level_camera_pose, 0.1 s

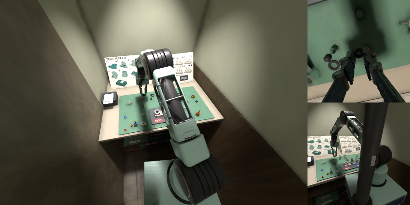R -87 617 643, -1 100 2, -98 0 -20, 18. Base. Camera 712, 0 75 66, 100 0 0
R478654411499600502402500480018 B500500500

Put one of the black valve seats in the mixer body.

R486650400500600501402500481009
